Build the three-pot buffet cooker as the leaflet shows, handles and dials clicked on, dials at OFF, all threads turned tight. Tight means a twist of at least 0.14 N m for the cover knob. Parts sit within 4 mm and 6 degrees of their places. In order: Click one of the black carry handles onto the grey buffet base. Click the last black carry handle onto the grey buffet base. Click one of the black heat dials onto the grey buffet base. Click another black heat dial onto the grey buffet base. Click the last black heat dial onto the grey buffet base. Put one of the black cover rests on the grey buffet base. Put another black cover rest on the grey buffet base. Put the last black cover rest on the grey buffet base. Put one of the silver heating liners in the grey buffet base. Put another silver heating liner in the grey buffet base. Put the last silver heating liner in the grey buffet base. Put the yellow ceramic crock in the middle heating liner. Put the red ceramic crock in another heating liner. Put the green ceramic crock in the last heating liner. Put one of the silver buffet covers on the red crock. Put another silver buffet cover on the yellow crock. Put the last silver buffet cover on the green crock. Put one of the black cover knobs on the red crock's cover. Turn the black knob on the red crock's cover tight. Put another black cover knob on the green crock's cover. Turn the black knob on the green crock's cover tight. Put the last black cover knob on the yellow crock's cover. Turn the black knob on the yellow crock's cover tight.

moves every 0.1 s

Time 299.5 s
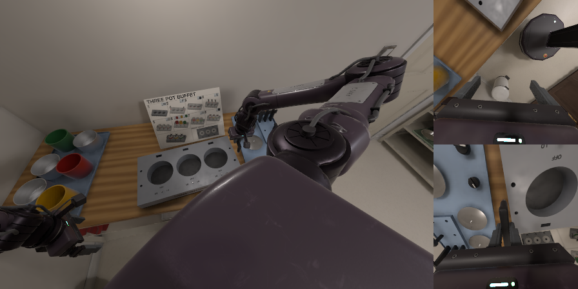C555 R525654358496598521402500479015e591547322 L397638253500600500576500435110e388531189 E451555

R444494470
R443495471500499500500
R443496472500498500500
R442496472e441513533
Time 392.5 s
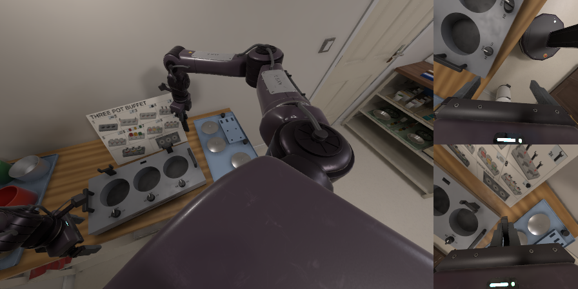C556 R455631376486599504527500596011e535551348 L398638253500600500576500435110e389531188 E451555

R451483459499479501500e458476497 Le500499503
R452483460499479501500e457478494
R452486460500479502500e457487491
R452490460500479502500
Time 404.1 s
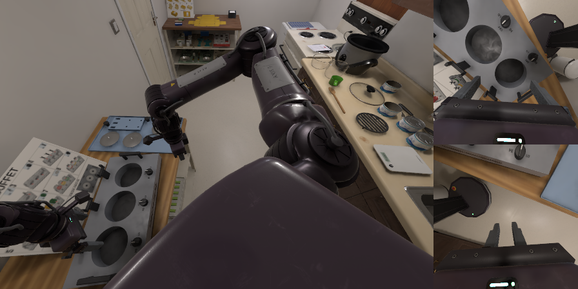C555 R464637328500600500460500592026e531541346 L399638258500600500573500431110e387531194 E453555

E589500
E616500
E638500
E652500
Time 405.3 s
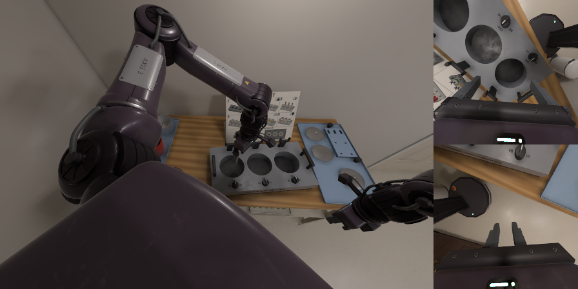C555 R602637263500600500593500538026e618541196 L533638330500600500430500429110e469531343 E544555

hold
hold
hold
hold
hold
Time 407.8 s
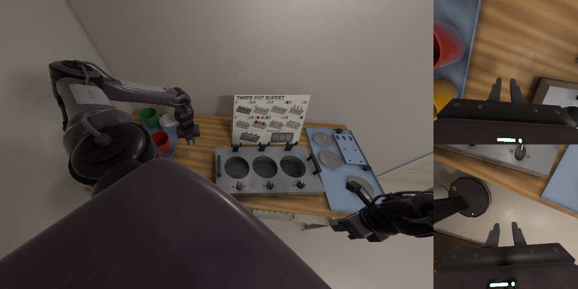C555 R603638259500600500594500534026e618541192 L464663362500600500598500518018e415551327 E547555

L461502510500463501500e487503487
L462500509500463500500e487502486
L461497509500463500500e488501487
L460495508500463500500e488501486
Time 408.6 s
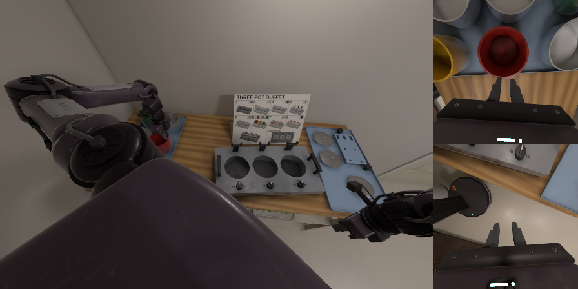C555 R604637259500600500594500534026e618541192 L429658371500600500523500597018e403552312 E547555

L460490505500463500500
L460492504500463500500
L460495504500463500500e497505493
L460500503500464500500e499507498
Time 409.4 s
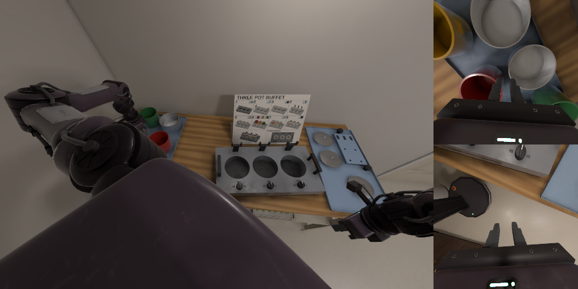C555 R604637259500600500594500534026e618541192 L397662375501600499428501570018e402556309 E547555

L486514500501487500500
L493512499501493501500
L497506498
hold
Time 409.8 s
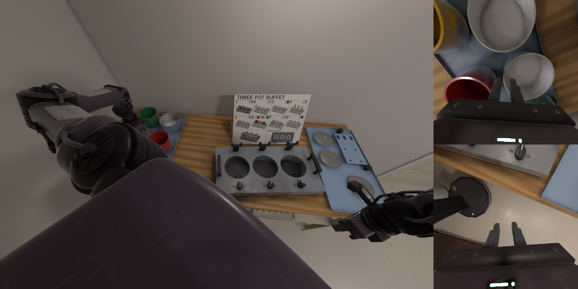C555 R604637259500600500594500534026e618541192 L394666375500600500422500562018e403557312 E547555

hold
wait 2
L501499498
L501499497
hold
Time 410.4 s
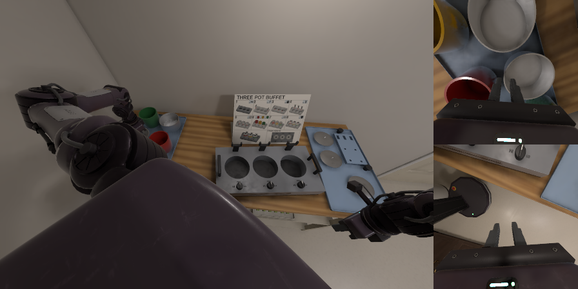C555 R604637259500600500594500534026e618541192 L394666375500600500422500563018e403557311 E547555

hold
hold
L502506497
L502513496
L500512498e508494511
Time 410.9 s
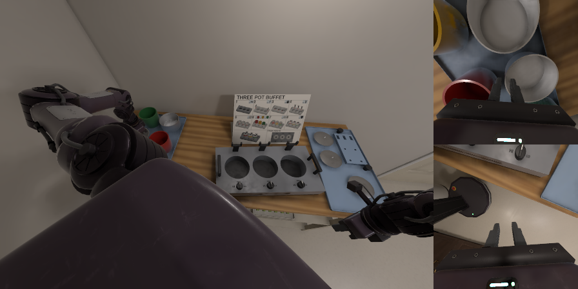C555 R604637259500600500594500534026e618541192 L394669374500600500422500563018e404558312 E547555

L500509498e509487516
L501508497e509488515
L502506497e507494511
L501502498e505496507
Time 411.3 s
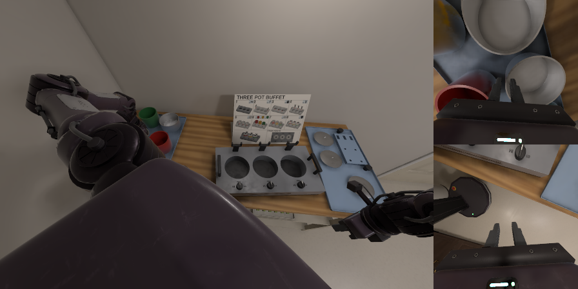C555 R604637259500600500594500534026e618541192 L394674374500600500422500563018e407554317 E547555

hold
hold
L500498498500500499482
hold
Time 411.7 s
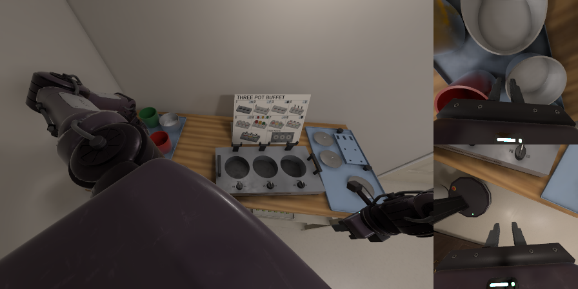C555 R604637259500600500594500534026e618541192 L395674374500600500422500563018e407553318 E547555

hold
L500499499
L500498498
L500491498
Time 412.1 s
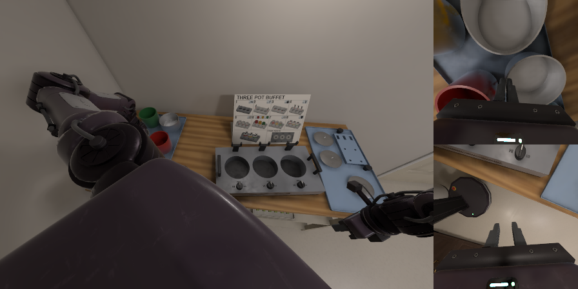C555 R604637259500600500594500534026e618541192 L394674374501600500422501563003e407553318 E547555

L500483498
L500477499
L500475498
L500479498
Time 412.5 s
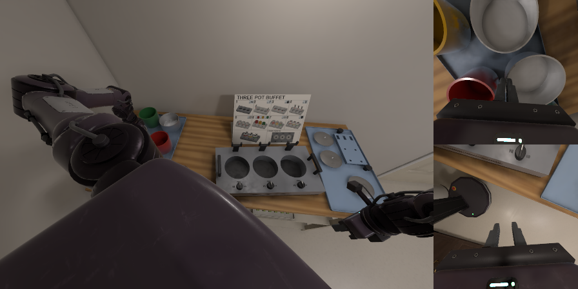C555 R604637259500600500594500534026e618541192 L395665374501600500422501563003e403551313 E547555

L500485498
L500492499
hold
hold
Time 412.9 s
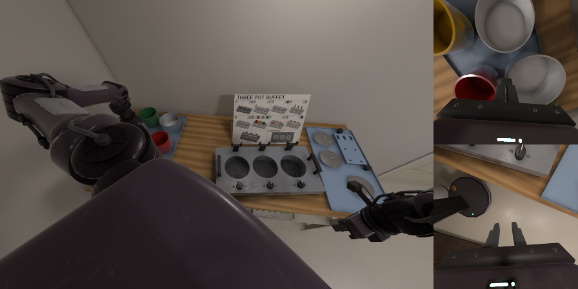C555 R604637259500600500594500534026e618541192 L394661374501600500422501563003e402551311 E547555

hold
L501488498501500501500
L503476497
L508467492500503500500
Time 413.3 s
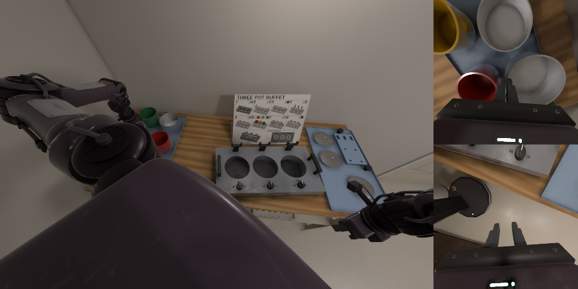C556 R604637259500600500594500534026e618541192 L395657373500600500422500563003e400549308 E547555

L515463487500506500500
L526468481500509500500
L537476475500512500500e493489481
L546484471500516500500e494486483
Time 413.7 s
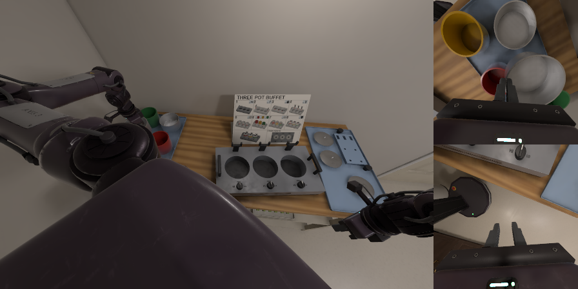C555 R604637259500600500594500534026e618541192 L406643366500600500431500573003e396545298 E547555

L552490468500518500500
L555493467500518499500
L555494468500519499500
L556494470500519500500e501502505
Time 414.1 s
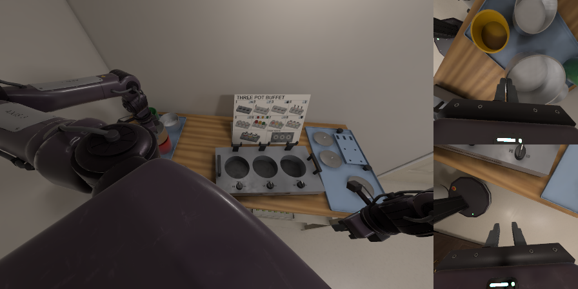C555 R604637259500600500594500534026e618541192 L430640352500600501455499589003e394541294 E547555

L557494471500519500500e506503516
L558494474500519500500e510497526
L558494474500519500500
L560493475500519499500
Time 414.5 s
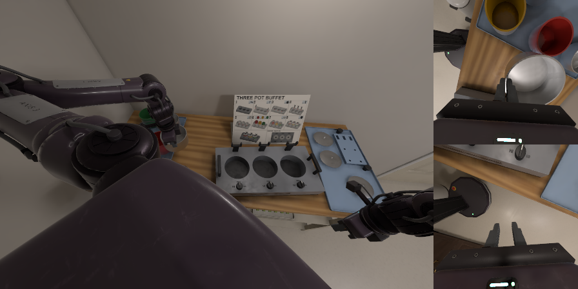C555 R604638259500600500594500534026e618541193 L456638340500600501483499599003e398542303 E547555

L560492478500519499500
L559493479500520500500
L560493481500520500500
L561493483500519500500
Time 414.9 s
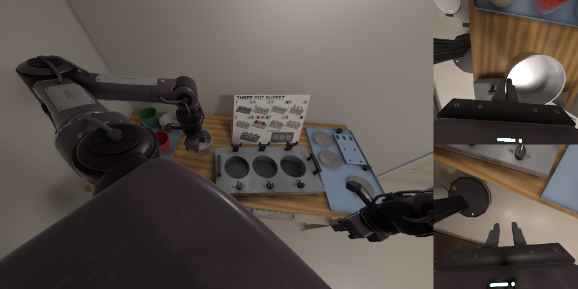C555 R603638259500600500594500534026e618541193 L483635332500600500514499599003e412547324 E547555

L562494485500519500500
L563495486500520499500e566508541
L563496486501520499500e571493534
Re500500501 L563497489501519499500e573483525
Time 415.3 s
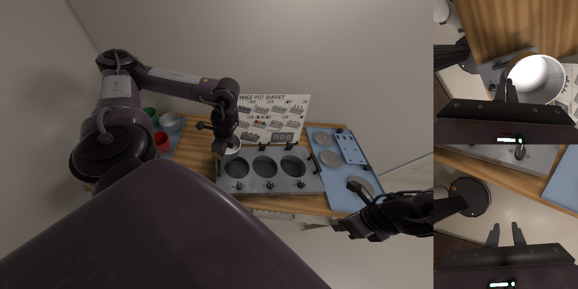C555 R603637259500600500594500534026e617541192 L510633326501600500543499590003e441550342 E547555

L563500490500519499500e574476515
L562502493501519499500e575472505
L562504496501519499500e572479497
L562507498501519499500e565493492
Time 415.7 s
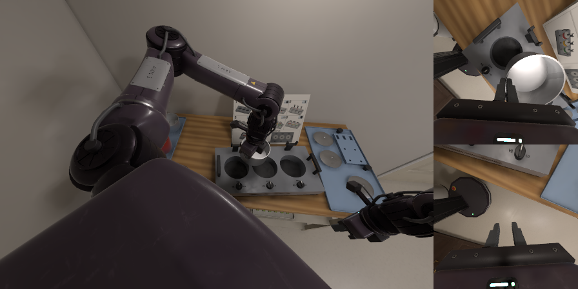C555 R603638259500600500594500534026e617541192 L538635323500600500568499574003e473540346 E547555

L561510499501519499500e561502487
L560513500501518499500
L559516502500518499500
L555519503500517499500
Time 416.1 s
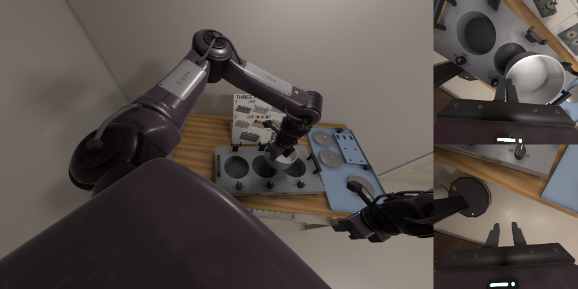C555 R603637259500600500594500534026e617541192 L566640324500600501586499551003e499541338 E547555

L548520503501515499500
L538520503501511499500
L527519503501508499500
L516517501500505498500
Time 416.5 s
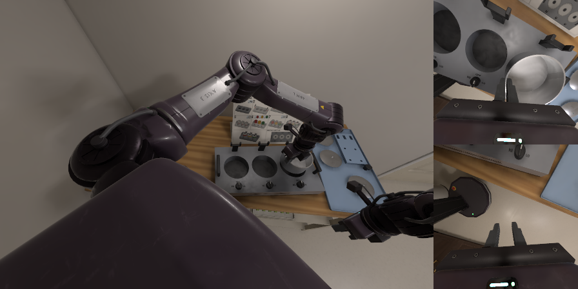C555 R603637259500600500594500534026e616541192 L584649326500600502594499535003e515548327 E547555

L506514501500503499500
L500508501
L498502500
hold
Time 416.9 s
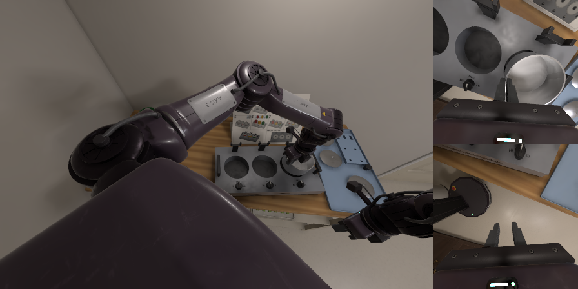C555 R603637259500600500594500535026e616541192 L587653326501600501595499532003e518551324 E547555

hold
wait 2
L496499501
L496499502
hold
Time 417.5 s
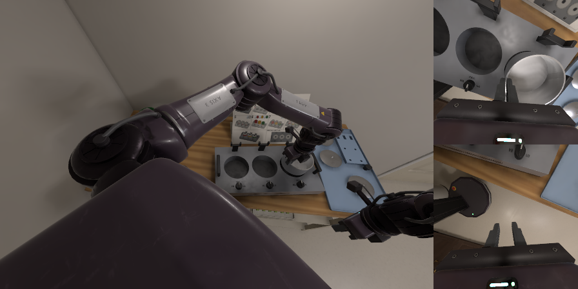C555 R603637259500600500594500534026e616541192 L586653326501600501595499532003e517551325 E547555

hold
hold
L498503499
L497508499
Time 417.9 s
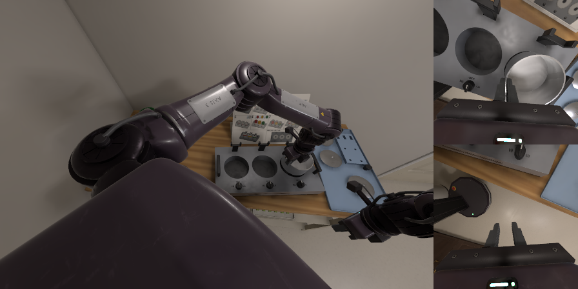C555 R603637259500600500594500534026e616541192 L586654326501600501595499532003e518551324 E547555

L497508499
L498506500
L498506500
L498505499
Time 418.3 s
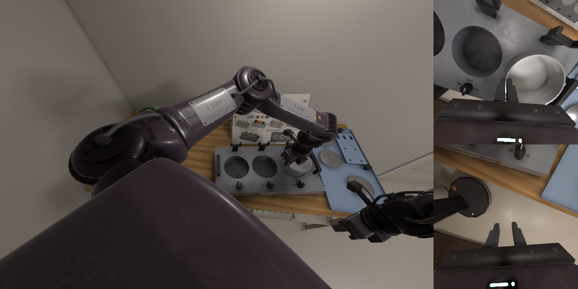C555 R603637259500600500594500534026e616541192 L586658326501600501595499532003e518553324 E547555

L498502499
hold
hold
L498508500
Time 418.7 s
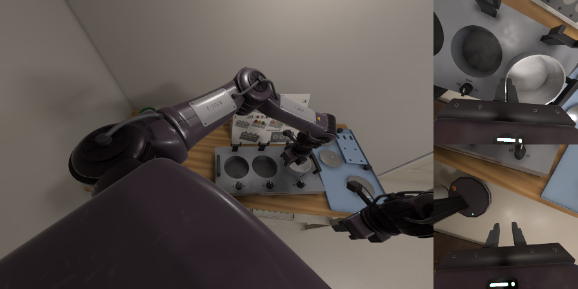C555 R603637259500600500594500534026e616541192 L586659326501600501595499532003e518554324 E547555

L498518500
L498521499
L499517500
L498512500
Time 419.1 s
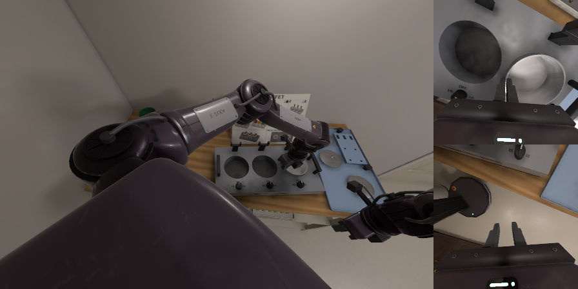C555 R603637259500600500594500534026e616541192 L586668326501600501595499532003e520560321 E547555

L498508500500500499515
L498504500
L498500500500500500500
hold
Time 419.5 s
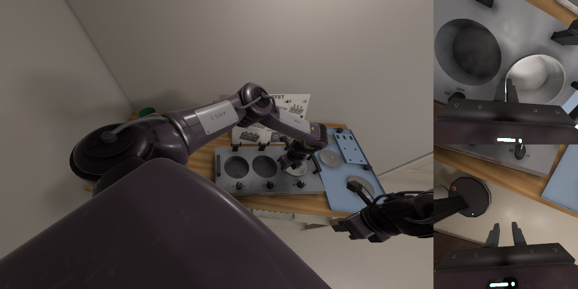C555 R603637259500600500594500534026e617541192 L586669326501600501595499532007e520562320 E547555

hold
hold
hold
hold
L497490500
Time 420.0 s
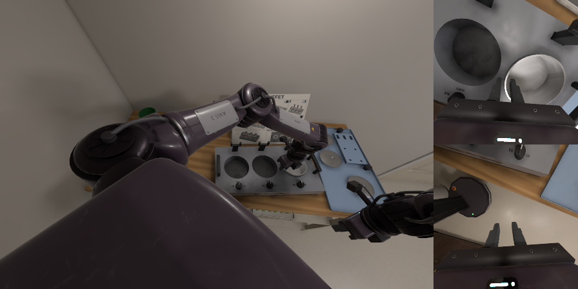C555 R603637259500600500594500534026e616541192 L586670326501600501595499532018e520562320 E547555

L496481500
L489475505500502500500
L478474510500504500500
L465474518500506500500
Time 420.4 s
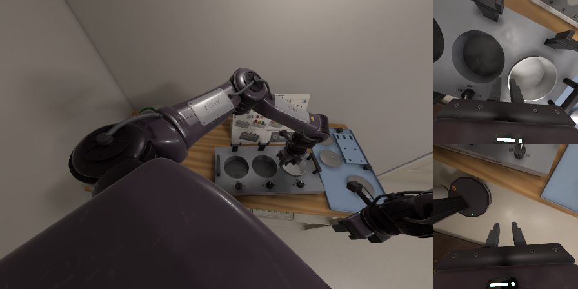C555 R603637259500600500594500534026e616541192 L581660329501600502596499529018e514554328 E547555

L454476524499508500500e461476530
L448479527499509500500e456476529
L446482527500510500500
L445485528500510501500
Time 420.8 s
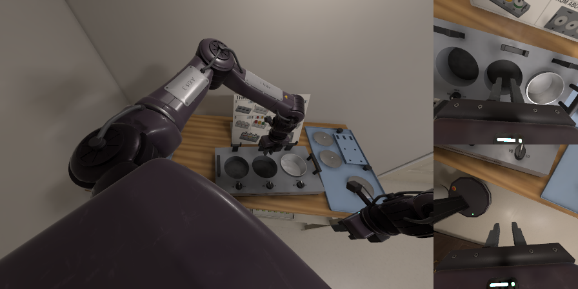C555 R603637259500600500594500534026e617541192 L560651340502600501599498516018e494544340 E547555

L445488528500510501500
L445491528500510501500
L446494528500510500500
L445497528500510500500e451505504
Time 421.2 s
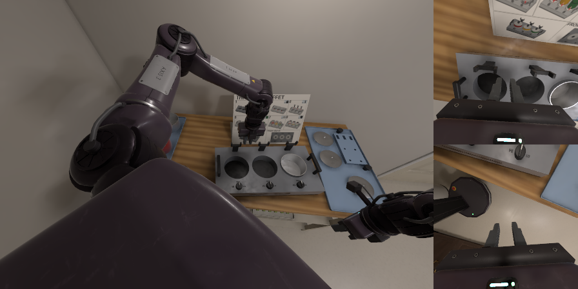C555 R603637259500600500594500534026e617541192 L536647353501600501600499500018e471540346 E547555

L444500528500510501500e451511501
L444503529500510501500
L446504528500510500500e459508494
L446505528500510500500e462511492
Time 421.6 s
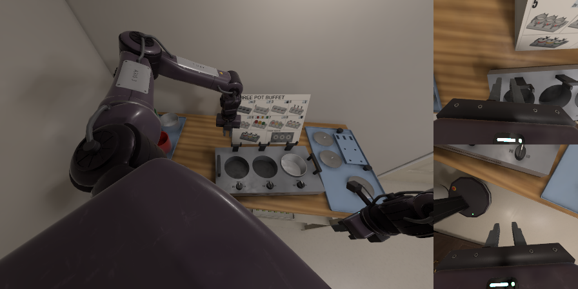C555 R603637259500600500594500534026e617541192 L512648366501600500599499485018e449543344 E547555

L446506528500511501500e467510492
L446506528501511501500e472508491
L445506528501510501500
L446505527500510500500
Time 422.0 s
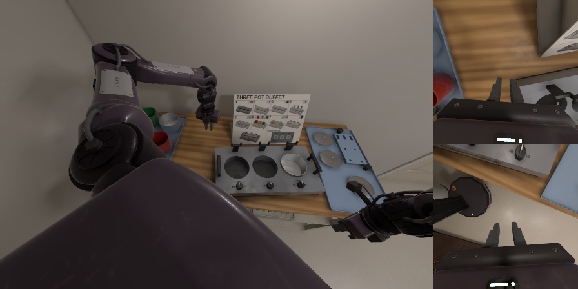C555 R603637259500600500594500534026e617541192 L487651379500600500595500469018e434547339 E547555

L447503527500510500500
L446504527501510501500
L446504527501511500500
L446506527500511500500
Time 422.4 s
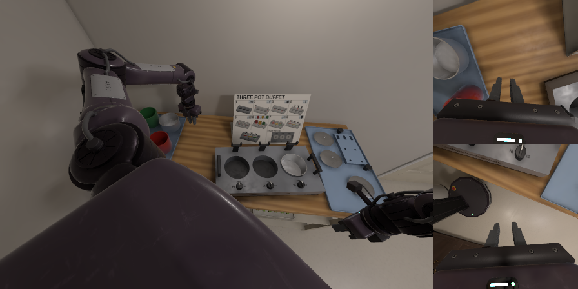C555 R603637259500600500594500534026e617541192 L464653392501600500589499454018e427549336 E547555

L446508527500510501500
L452510525501509501500
L458513522501508500500
L466514517501507500500
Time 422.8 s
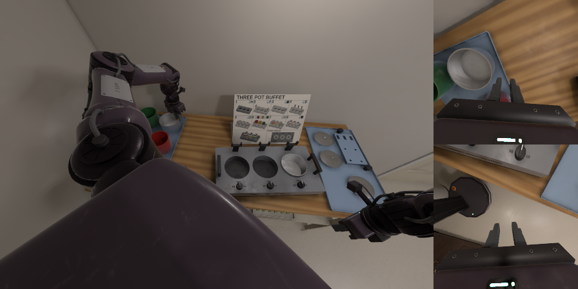C556 R603637259500600500594500534026e618541192 L442659404500600500581499442018e432552338 E547555

L474515512501505501500e520521507
L484514506501503501500
L492512501500501500500
L498505500
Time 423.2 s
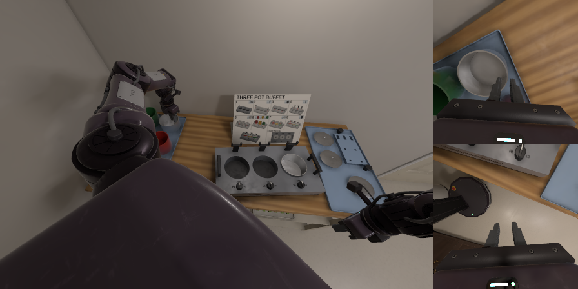C556 R603637259500600500594500534026e618541191 L434666408500600500578500438018e439559340 E547555

hold
hold
hold
hold
hold
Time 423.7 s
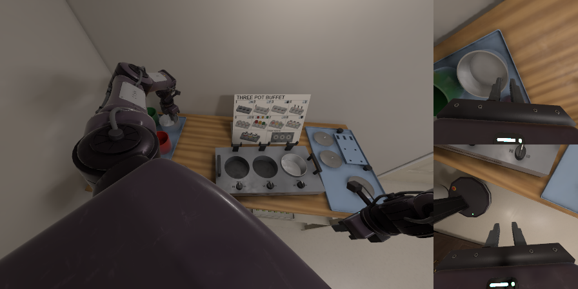C555 R603637259500600500594500534026e618541192 L434666408500600500578500438018e439559340 E547555

L501498497
L502498496
hold
hold
hold
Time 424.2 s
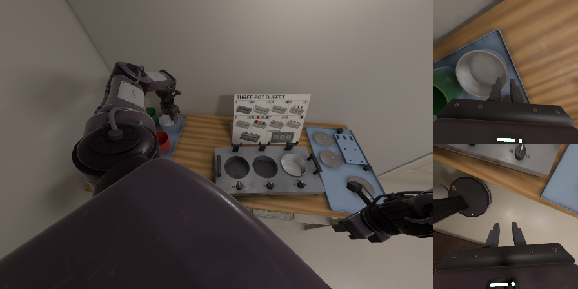C555 R603637259500600500594500534026e618541192 L434666408500600500578500438018e438559340 E547555

L501506497
L502514495
L501514495
L500510497
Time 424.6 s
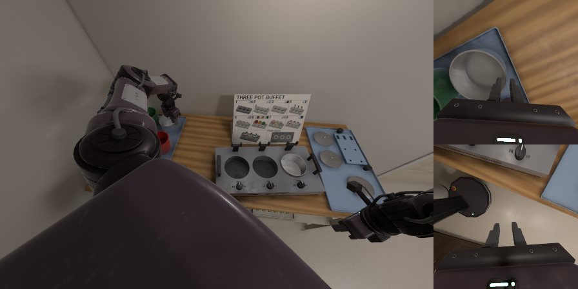C556 R603637259500600500594500534026e617541192 L434671407500600500578500438018e440561340 E547555

L500508498
L500505498
L500502498
hold
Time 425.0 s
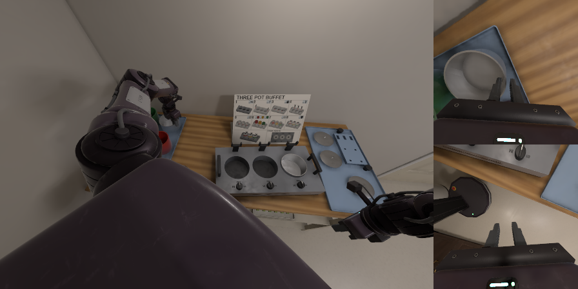C556 R603637259500600500594500534026e618541192 L434674407500600500578500438018e441564340 E547555

hold
L500498497500500500482
hold
hold
hold
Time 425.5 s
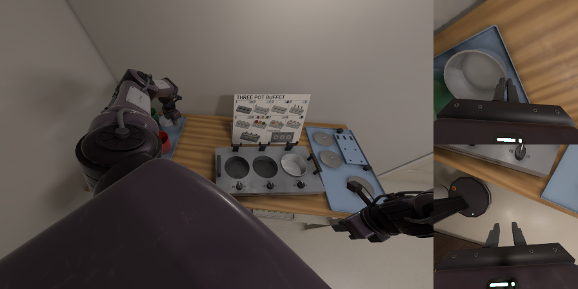C556 R603637259500600500594500534026e618541192 L434674407500600500578500438004e441564340 E547555

hold
hold
L500497498
L500491498
L500483498
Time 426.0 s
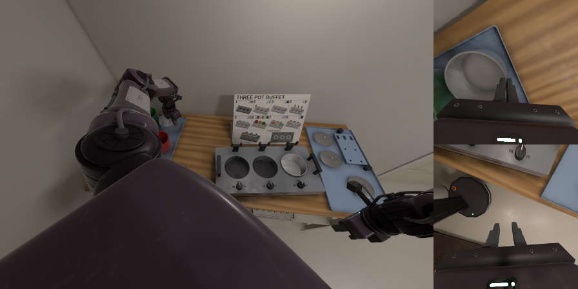C556 R603637259500600500594500534026e618541191 L434673407500600500578499438003e441563340 E547555

L500476498
L500474497
L500478497
L500485498
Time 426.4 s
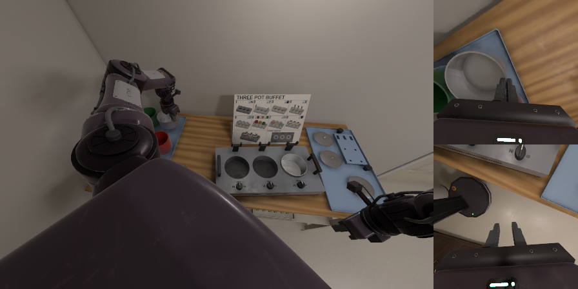C555 R603637259500600500594500534026e618541192 L435663407500600500578500438003e435556339 E547555

L500492498
hold
hold
hold
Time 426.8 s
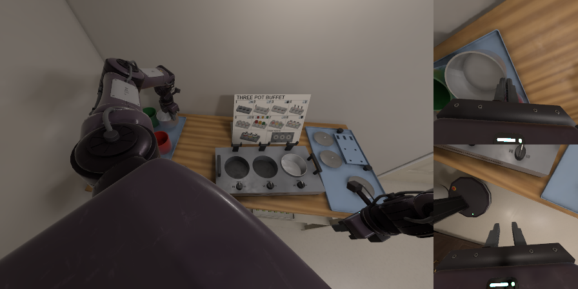C556 R603637259500600500594500534026e618541192 L434662407500600499578499438003e435556339 E547555

L509495493
L520491487
L532487479
L541483472501501500500
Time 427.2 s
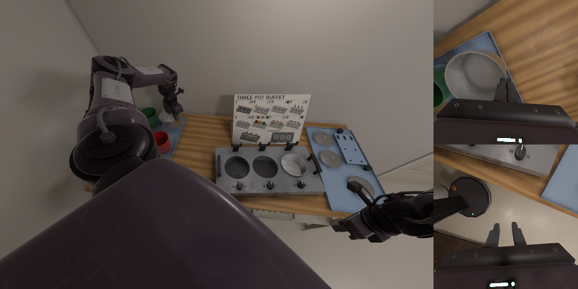C556 R603637259500600500594500534026e618541191 L443659402500600500578500438003e429553336 E547555

L549480469
L552480467
L553480466
L554480467
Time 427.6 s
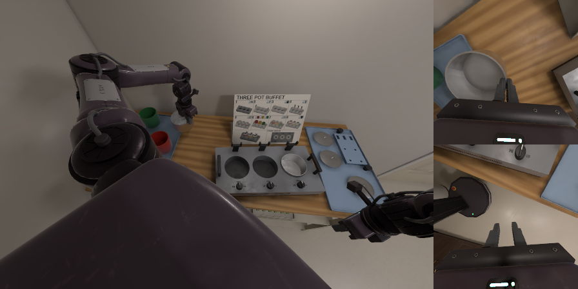C555 R603637259500600500594500534026e618541192 L465650388500600501578501437003e424550334 E547555

L554480466
L553480466
Re500500501 L553480466500501500500e522494513
L553481466e526492515
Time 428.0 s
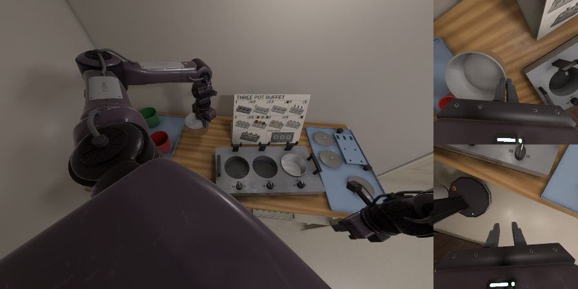C555 R603637259500600500594500534026e617541192 L489642374500600501577501437003e429549337 E547555

L553481466
L553482466
Re500501502 L554484466e544489515
L555486465500501500500e550480513
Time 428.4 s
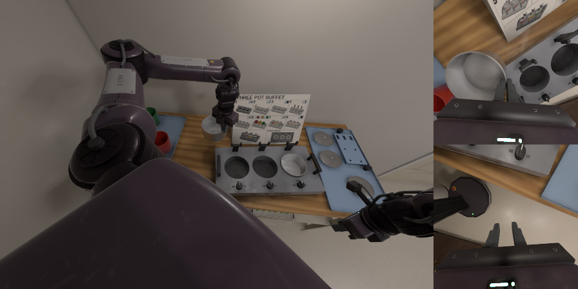C555 R603637259500600500594500534026e617541192 L513635359500600501577501436003e444545343 E547555

L555487466e554475509
L554489465e558479504
L554492465e560483499
L555495465500501500500e561489495
